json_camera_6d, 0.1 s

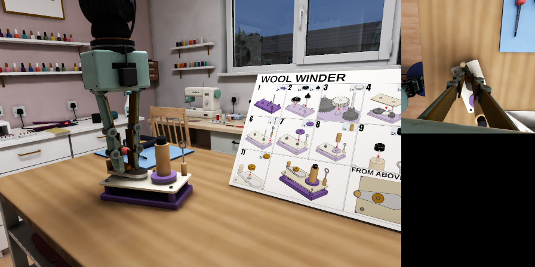R -174 61 604, 4 97 22, 73 -18 66, 23. Base. Camera 270, -4 -97 -22
{"arm": {"position": [-0.174, 0.061, 0.604], "rotation": [-0.687, -0.135, 0.714, 0.726, -0.181, 0.664], "gripper": 0.023}, "base": [0.000, 0.000, 0.000]}

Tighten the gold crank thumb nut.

{"arm": {"position": [-0.174, 0.061, 0.604], "rotation": [-0.389, -0.190, 0.901, 0.920, -0.123, 0.372], "gripper": 0.000}, "base": [0.000, 0.000, 0.000]}
